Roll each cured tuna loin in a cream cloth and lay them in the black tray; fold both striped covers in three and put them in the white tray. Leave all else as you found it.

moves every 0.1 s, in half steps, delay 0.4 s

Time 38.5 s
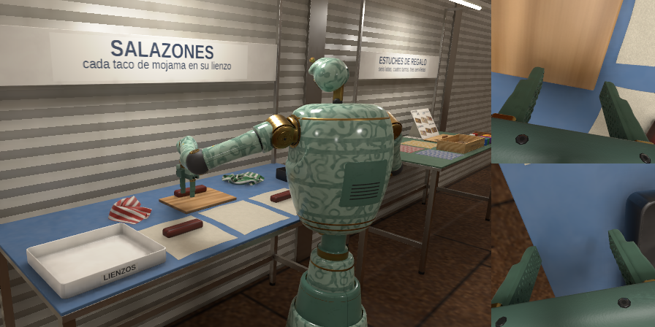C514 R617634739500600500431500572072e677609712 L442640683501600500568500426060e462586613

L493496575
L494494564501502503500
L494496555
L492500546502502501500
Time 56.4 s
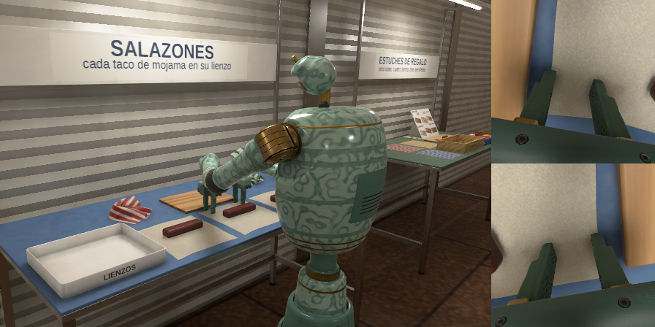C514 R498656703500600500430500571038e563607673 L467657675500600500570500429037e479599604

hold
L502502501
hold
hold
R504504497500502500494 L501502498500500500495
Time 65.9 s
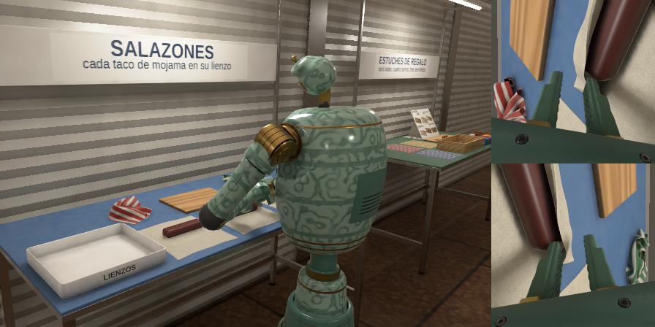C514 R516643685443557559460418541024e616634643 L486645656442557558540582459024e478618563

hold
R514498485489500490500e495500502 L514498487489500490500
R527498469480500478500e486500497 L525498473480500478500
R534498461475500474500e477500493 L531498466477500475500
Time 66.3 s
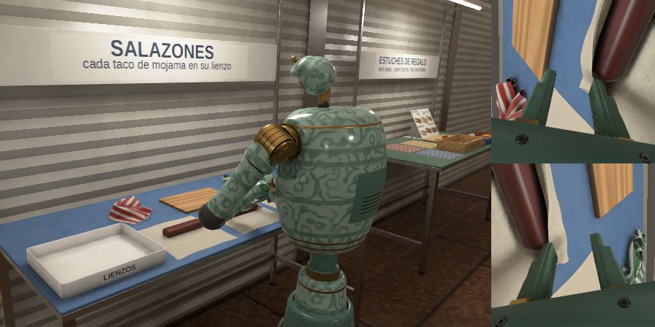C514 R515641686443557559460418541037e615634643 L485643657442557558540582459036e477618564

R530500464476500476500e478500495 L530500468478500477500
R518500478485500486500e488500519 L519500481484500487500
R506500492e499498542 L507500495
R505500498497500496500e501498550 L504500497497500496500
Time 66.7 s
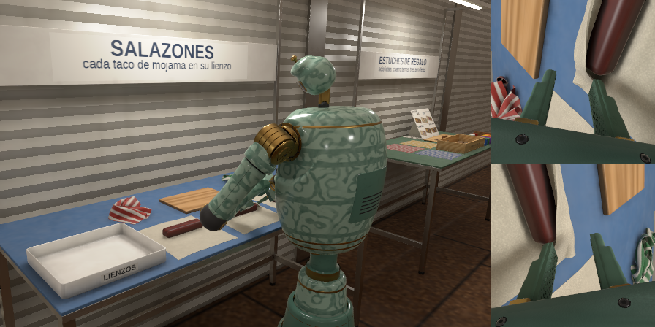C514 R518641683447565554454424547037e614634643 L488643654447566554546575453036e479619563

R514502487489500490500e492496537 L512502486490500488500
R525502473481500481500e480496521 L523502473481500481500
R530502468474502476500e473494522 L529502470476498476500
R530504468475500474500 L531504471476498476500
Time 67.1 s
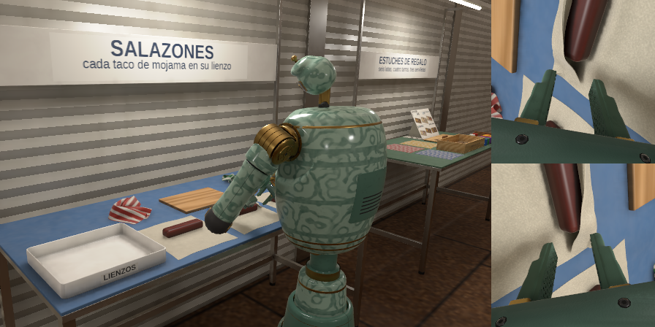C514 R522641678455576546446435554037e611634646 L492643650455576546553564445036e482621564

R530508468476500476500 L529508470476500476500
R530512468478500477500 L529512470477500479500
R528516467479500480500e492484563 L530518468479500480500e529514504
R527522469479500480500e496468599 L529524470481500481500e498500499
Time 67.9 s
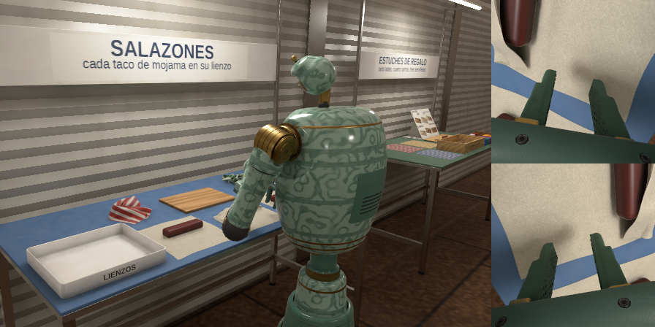C514 R533644666479595521433470568037e606631663 L502646638480596521567529432036e497628566

R508520493486500488500 L507520490487500486500e476486503
R503518499 L504516497e495498497
R501514498 L503514499e503502495
R501512498 L500514500e501502494
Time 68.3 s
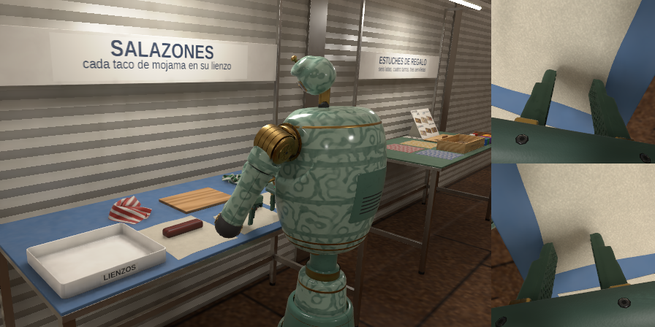C514 R538650660495600506430492571037e605625676 L507652633494600506570508429036e489625566

R500512500 L500512500e498500495
R500512500 L500512500e497500496
R500508500 Le503502495
hold
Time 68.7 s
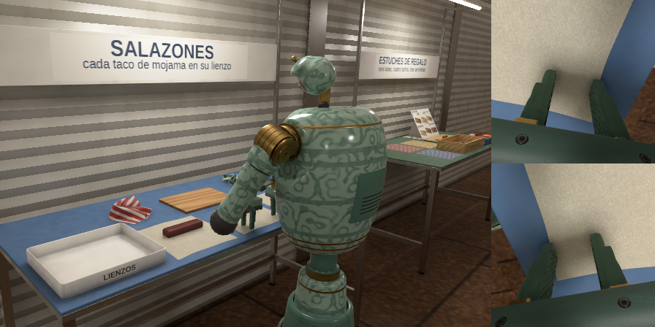C514 R539654659500600500430500572037e606626674 L508656632500600500570500429036e487623566

hold
hold
R500506500 Le500502496
R500506500500498500496 L500510500502498501496
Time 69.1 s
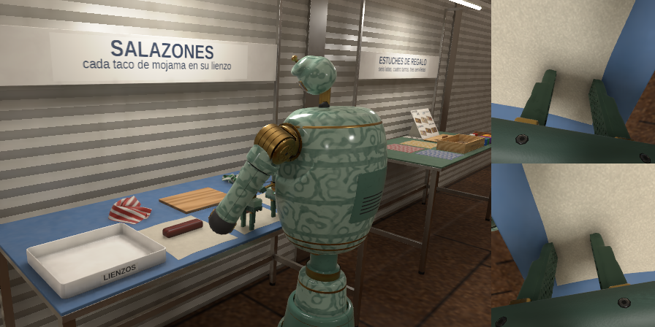C514 R539656659500600500430500572036e606627671 L508657632500600500570500428036e485623566

Le492496498
L498510499499500502500
hold
R499506502500500500494 L497510501502500501494
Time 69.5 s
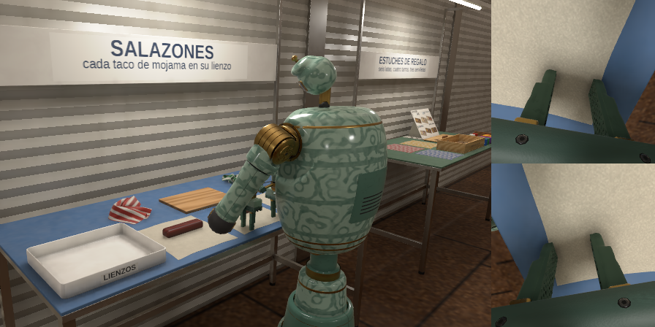C514 R539656659500600500430500572035e606627671 L508657632500600500570500429036e485622566

hold
R498508504501500498493 L496510503499500502494
hold
R497506505500500500495 L494510504501500503494
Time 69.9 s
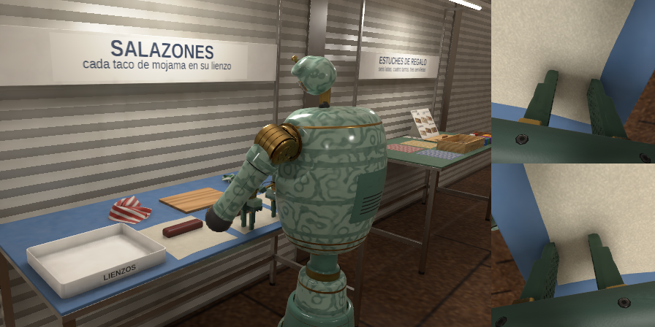C514 R539656659500600500430500571028e606628672 L508657632501600500570499429027e482621567

R497506505 L494510504
R495508504500502500494 L494510504500500500494
R495506506 L491510504
R494506508501500498496 L490510506501498503497
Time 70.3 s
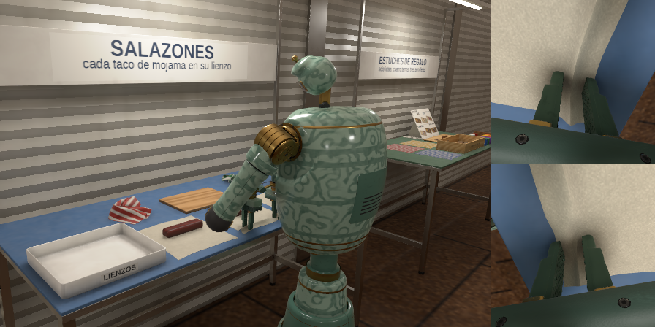C514 R539656660500600500429500571017e606627672 L508657632500600500570500429016e482621567

R494508508 L490508506
R494508508 L491508504499500502495
R494508508 L490510506
R493508510 L490510506
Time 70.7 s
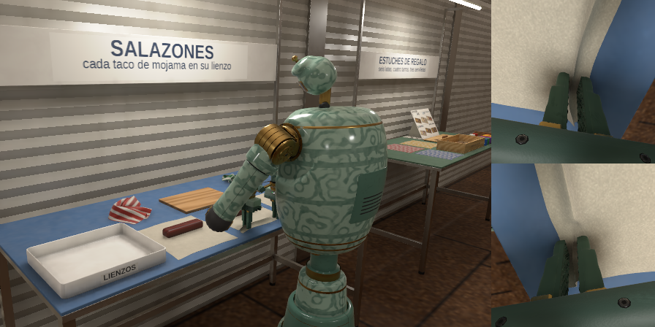C514 R538656660500600500430500571006e605627672 L507657633501600500570499428007e482621567

L493508505
hold
R500508504502500501500
hold
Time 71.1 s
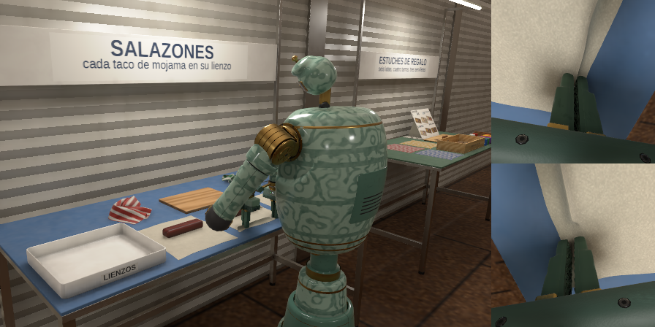C514 R537656661500600499430501571006e604627672 L506657634500600500570500429002e482621568

hold
R496492507 L495494504501500503500
R492476512504500502500 L494480508503500504500e477480510
R488464514504500505495 L493466510504500505500e461466518
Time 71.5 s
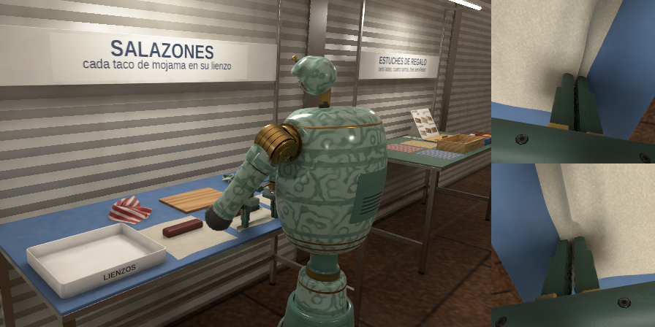C514 R536656662500600500430500571006e604627672 L506657634500600500570500429002e482620569

R486458513504500505500 L493458510e460464520
R484454514504500502500 L488454514504500502500e460460525
R481452519504500502500 L481454519504500502500e458452525
R476454524503500504500 L474454525503500504500e464454526
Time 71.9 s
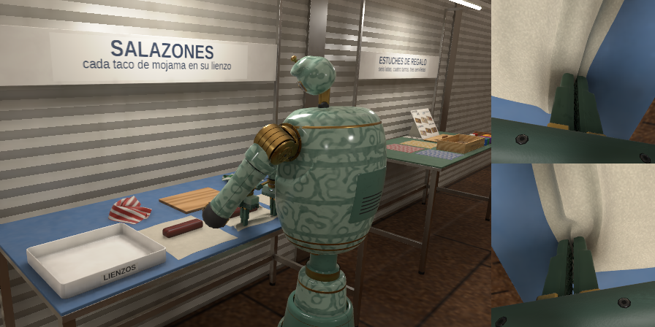C514 R535653664499600501430498571004e603626674 L505654636498600501570502429002e480619570

R473458527 L473456527503500504500e476464526
R472462528 L474460529500500500500e483472525
R471468530496500498500 L473468531497500496500
R470474532496500495500 L470472532496500495500
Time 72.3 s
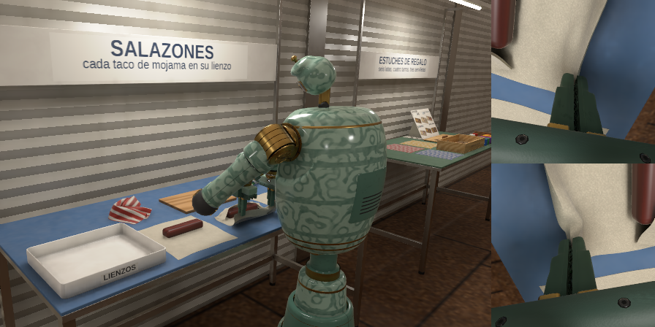C514 R531643667496600504430494571002e598620683 L501644639496600504570505429002e471610575

R469476534496500495500 L469476534497500496500
R469480534496500498500 L469482534497498496500
R470488532496502498500 L470488532496498495500
R471496530494500495500 L471496530494500495500e495478522
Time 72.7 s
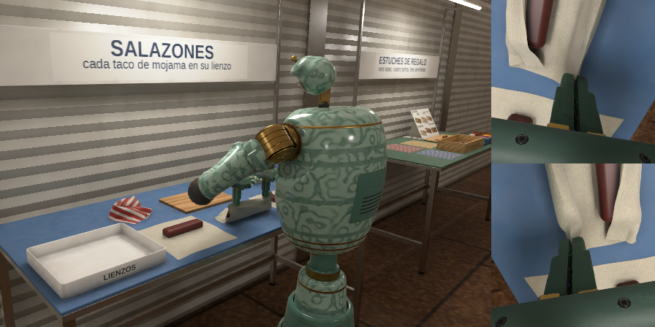C514 R525635674497600503430496571002e591612690 L496636646497600503570504429002e467603581

R471502530493500492500 L469502529495500493500
R471508530493500492500 L470508527493500492500
R473512527492500494500 L473512527491500491500
R476516526492500494500 L476514526493500492500
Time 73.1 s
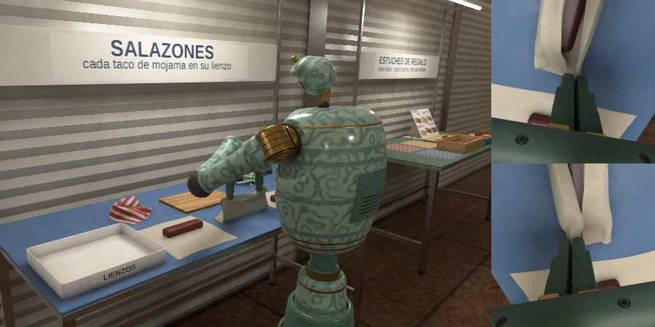C514 R519632681500600499430500571002e585607693 L489633653501600499570499429002e466598586

R478518525491500491500 L476516524493500492500
R477524522491500491500 L476524521491500491500
R478532520491500491500 L478530520491500491500
R485538517489500490500 L485538517489500490500
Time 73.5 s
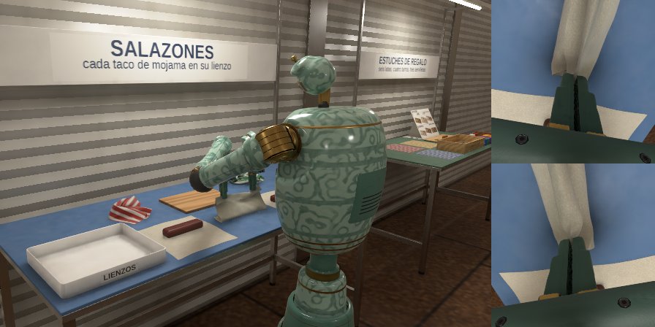C514 R512634687506600493430510571002e578604692 L483635659507599493570490429002e467595592

R492540512489500490500e467498472 L490540511489500490500
R497538505493500492500 L495538504492500494500
R501536498496500494500 L500534500496500495500
R505532496497500496500e487510477 L502530496496500495500
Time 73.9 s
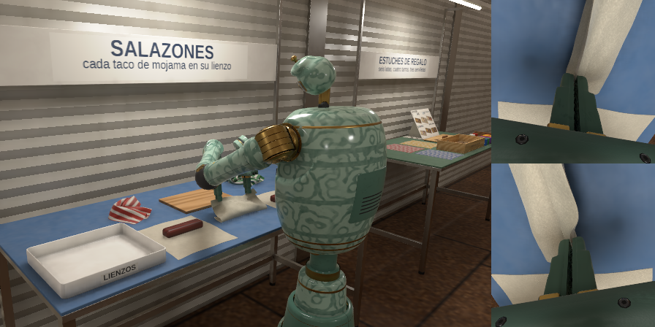C514 R508640692514598485431521570002e571602688 L478641664515598486569479430002e471595599

R505526496496500495500e489508478 L505526496
R504516497e492502489 L502516496498500499500
hold
R500500500
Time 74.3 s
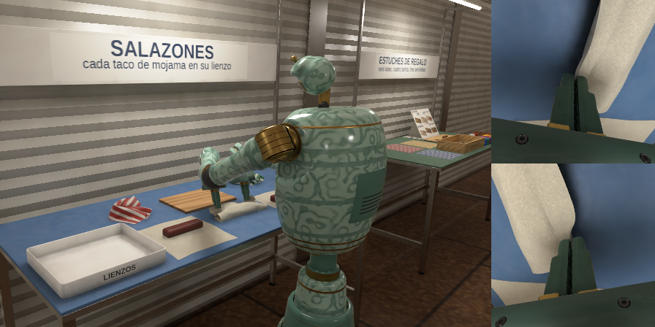C514 R507648693520596480433529568002e566602683 L477649665521596480567471432002e476595604

hold
hold
R493502505504500505513 L495504506503500504513
R487504511509502509528 L487506511507500508528
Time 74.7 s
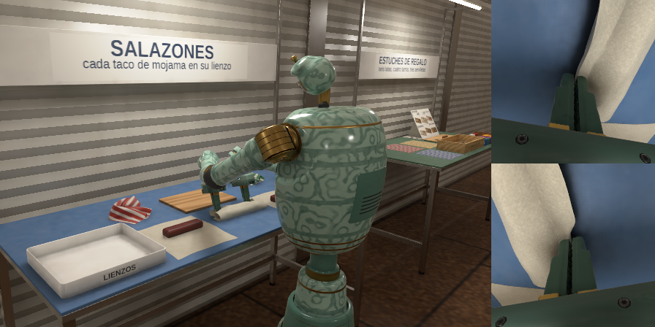C514 R507651692522595478433531568002e564603680 L477652664522595478567469432002e478596605

R486504515511502510500 L486504515511500510500
R485502517511500510503 L485502517511500510503
R482498518511500510500 L481500519511500513500
R480496521511500513503 L480498521513500514503
R481496519513500514500 L481494519513500514500
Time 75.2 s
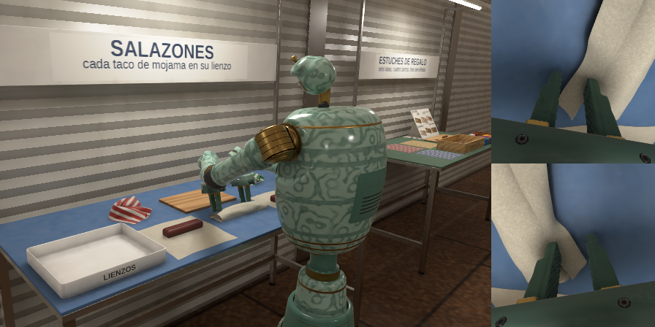C514 R506652694518596481432527569030e564603679 L476653666519596480567473431030e478596605

R485490517514500512500 L484488514513500514500
R497476514512500511500 L487474500511500510500
R512458515509500509500 L488458485509500509500
R528436519508500506500 L484434469507500508500e466498460
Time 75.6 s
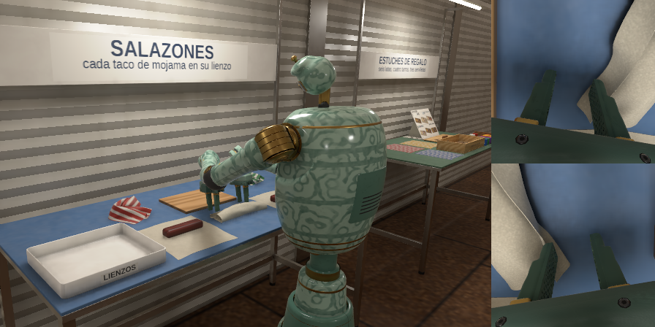C514 R502652698511599489431516571036e564604677 L472653670511599489569485430036e477597604

R536426518506498505503 L484422460506500505503
R526448511 L490444472
R510480503 L497480489
hold
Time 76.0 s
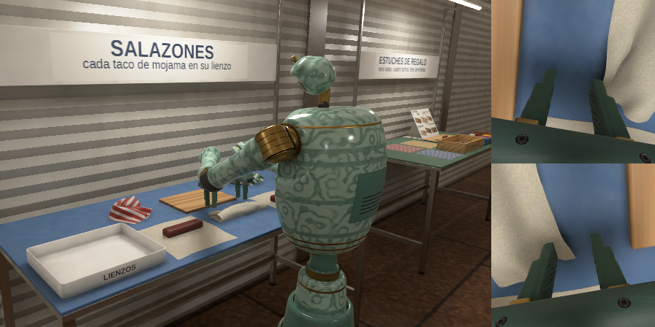C514 R501647702502600497430504572036e567607678 L469648670503600497570496429036e474597600

L500500500
hold
hold
hold
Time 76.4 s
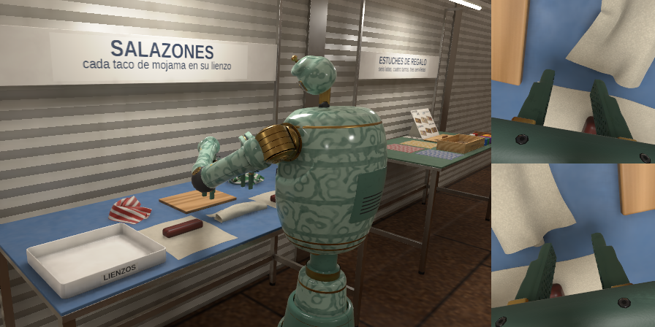C514 R506636704500600500430499571039e573606686 L466637665500600501570501429039e468595593

hold
B500502500
B500508500
B499517500
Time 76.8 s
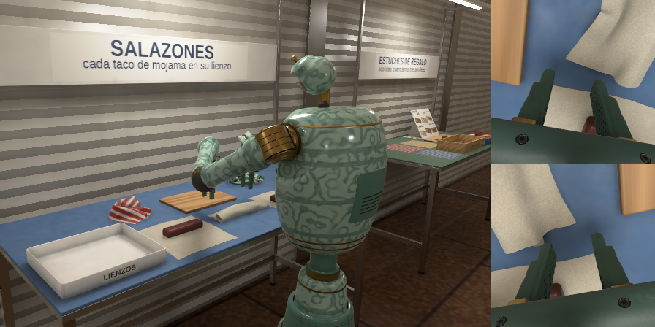C514 R506636704500600500430500571039e572605686 L466637665500600500570500429039e468595594

B499526500
B499534500
B499541500
R500500500 B499547500
B499551500
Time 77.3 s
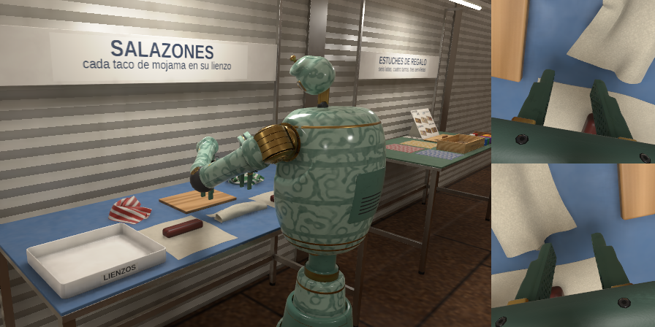C514 R504637702500600500430500571039e570605683 L464637663500600500570500429039e466595591

B499555500
B499556500
B499556501
B499556501
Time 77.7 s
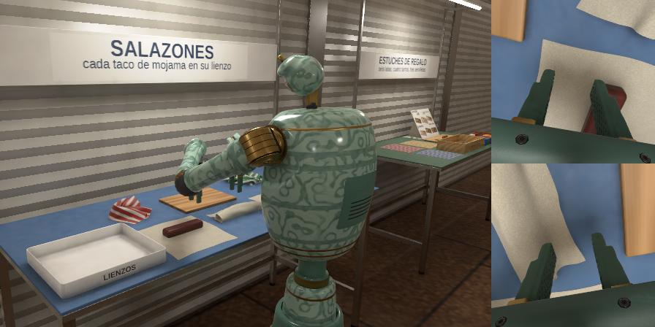C514 R490637688500600500430500571039e554605667 L450637649500600500570500429039e449595575

B499552500
B499548500
B499542500
B499536500
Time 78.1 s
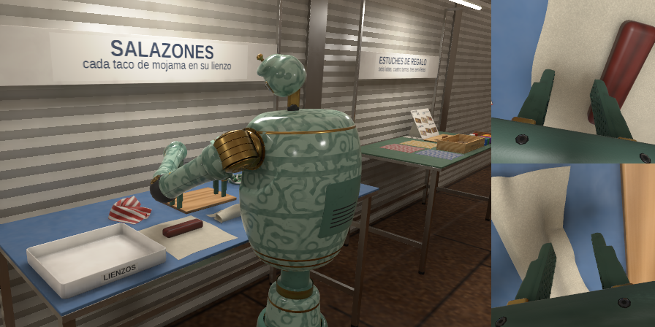C514 R474637673500600500430500571039e541605654 L434637633500600500570500429039e436595562

B499528500
B499519500
B500510500
hold
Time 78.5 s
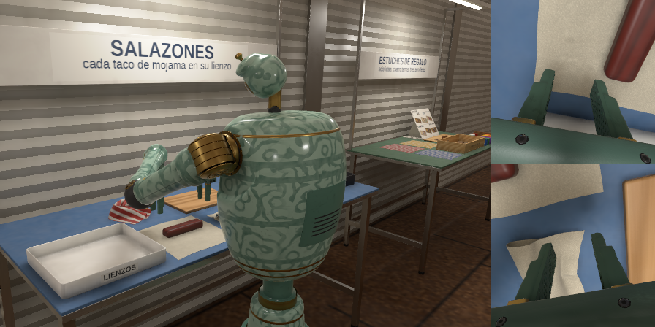C514 R459637658500600500430500571039e526605639 L419637618500600500570500429039e421595547

hold
hold
hold
hold
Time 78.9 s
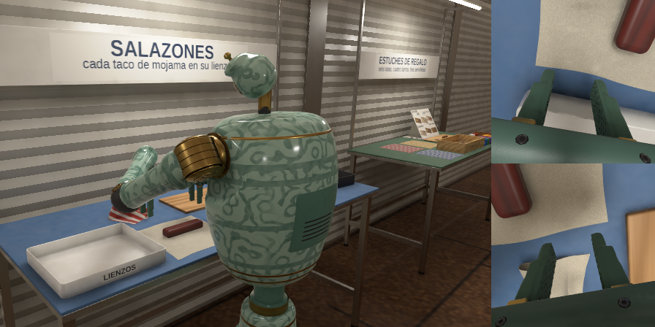C514 R453636651500600500430500571039e519605633 L413637612500600500570500429039e415595541

R479524496 L498526517
R461550493 L494552533
R455558491 L493560535
R460552491 L493554530
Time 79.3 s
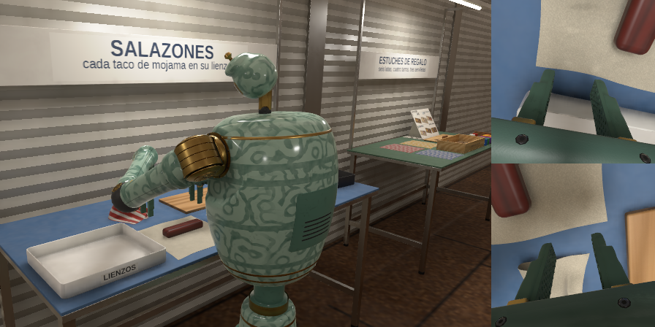C514 R453637652500600500430500571039e519605633 L413637612500600500570500429039e415595541

R472542493 L497544523
R483534494 L499536515
R490526497 L498528508
R496522498 L499522502
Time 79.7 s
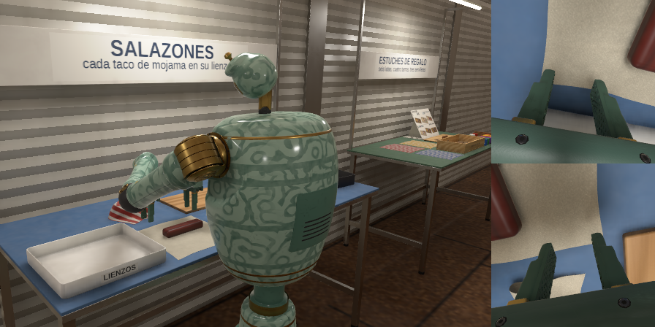C514 R446645651501600499430501571039e512606625 L412646618501600499570499429039e420597546

R500518500 L500516500
R501516498 L502514501
R501510498 L502510501
R501508498 L501508498
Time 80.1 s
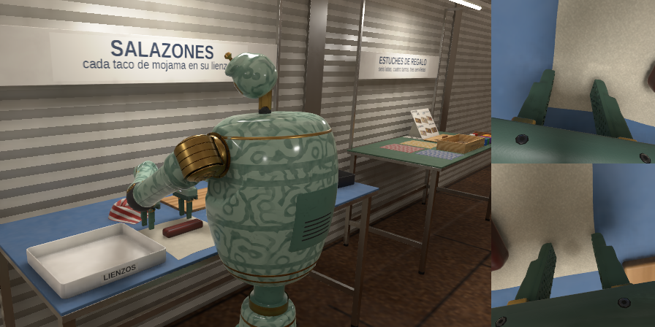C514 R442653650501600500429501571039e508605620 L412654621500600500570499429039e424598550

R501508498500502500497 L501508498500500500497
R501508498500502500496
R502508501500500500500
R502508501500500500503
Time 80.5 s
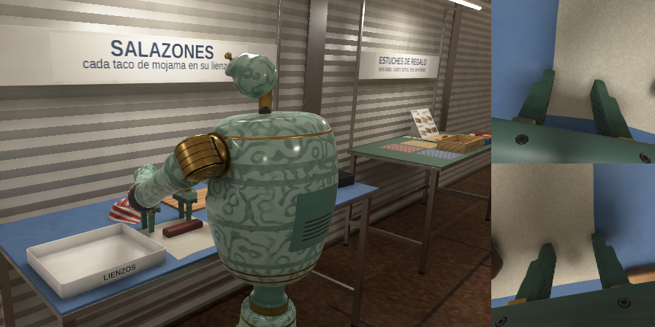C514 R442656650500600500429500571039e507605619 L412657621500600500570500429039e425598550

hold
hold
hold
R500508500500500500494 L498508499500500500496
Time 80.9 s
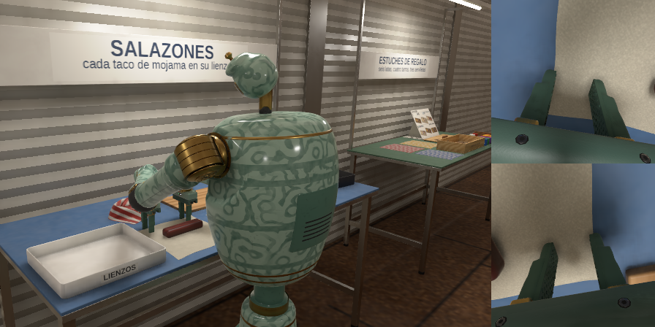C514 R442656650500600500430499571035e507605618 L412657621500600500570500429036e425598550

hold
R503508499
hold
R502508501500500500495 L501508498499498502493
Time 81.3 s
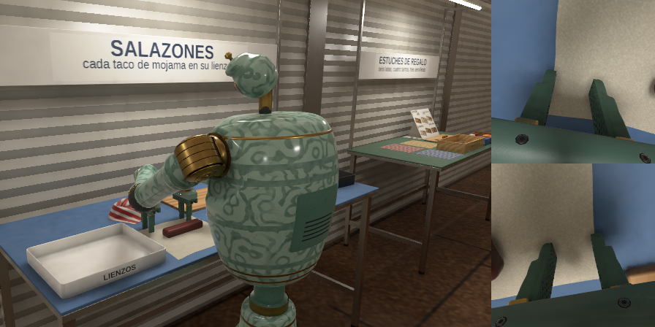C514 R442656650500600500430499571037e507606618 L412657621500600500570500429034e425598550

hold
R503508499500500500493 L501508498500500500495
L502508496
R504508497501500498494e506504505 L503508495500500500493
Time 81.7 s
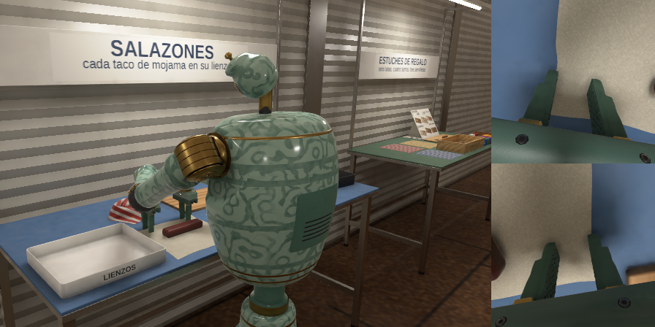C514 R442656649499600500430499571028e508606618 L412657621500600500570500429027e425598550

R506508496 L503508495
R506508496500500500495 L503508495500500500495
R507508495 L504508493
R507508495498500499497 L505508491500500500497
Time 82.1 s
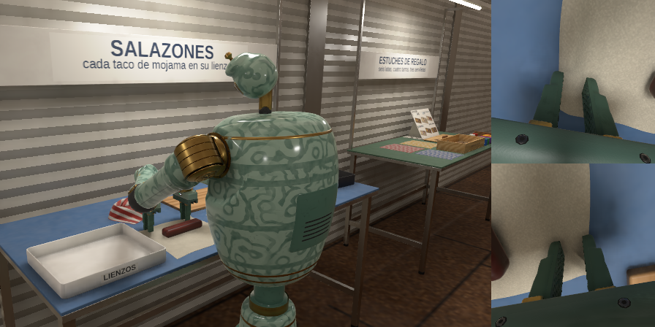C514 R442656649499600500430499571016e508606618 L412657621500600500570500429016e425599550

R509508496 L505508491
R509508496501500498495 L505508491
R510508494 L505508489
R510508494 L505508489
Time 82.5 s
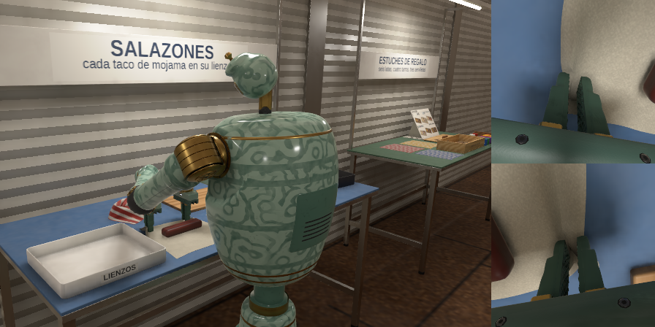C514 R443656648499600501430499571007e509607619 L413657620500600501570501429007e424600549

L504508493497500501495
R505508498
hold
hold
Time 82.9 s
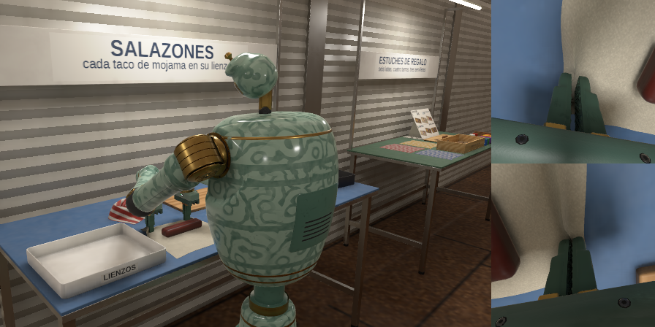C514 R444656647499600501430499571002e511609618 L414657619500600501570501429006e424601547

R504496500500500500500 L503496495502500501500
R505482498504500502500 L504482493503500504500
R505470496505500503500 L506472492504498505500
R508466493504500505500 L509466491504498505500
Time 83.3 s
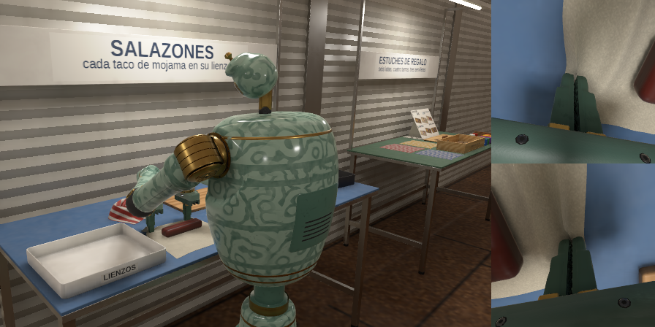C514 R444656647499600501430499571002e511609618 L415657619500600501570501428002e424601547

R509466491506500505500 L513466489505500507500
R513466489509500509500 L514466487507500508500
R517468484509500509500 L515468483509500509500
R519470481509500509500 L517470480511500510500
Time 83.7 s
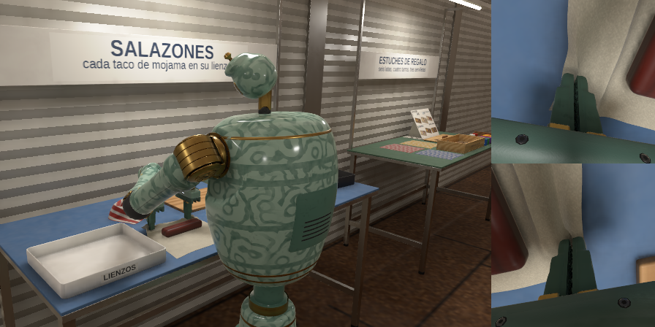C514 R445652646497600503430496571002e513611619 L416653618497600504570504429002e422602544

R520476479511500510500e533518506 L522476480511500510500
R524482476511500510500 L525482477510500512500
R527486473511500510500 L526486475510500512500
R527490473511500510500 L525490473511500510500
